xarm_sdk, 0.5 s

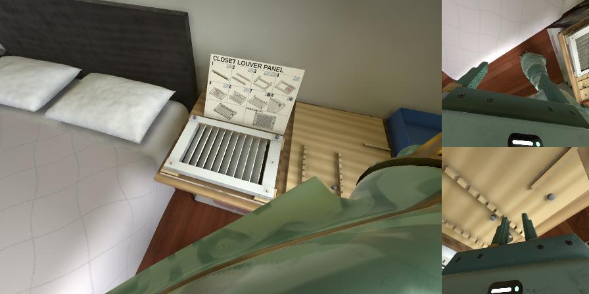R 56 -608 879, 0 0 -100, -97 -25 0, 28. L 392 413 1369, 0 0 -100, 0 -100 0, 110. Base. Head -28 56. Camera 88 -33 1516, 49 -26 -83, -47 -88 0
right.set_servo_cartesian([55.5, -608.2, 879.4, -180.0, -0.1, -75.7])
right.set_gripper_position(215)
left.set_servo_cartesian([391.5, 413.2, 1368.7, -179.9, 0.1, 0.0])
left.set_gripper_position(850)
base.move(0.0, 0.0, 0.0)
head.move(-27.9, 56.1)

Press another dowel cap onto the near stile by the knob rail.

right.set_servo_cartesian([-37.3, -638.1, 853.1, -180.2, -0.1, -75.8])
left.set_servo_cartesian([391.4, 413.1, 1368.8, -179.9, 0.1, 0.0])
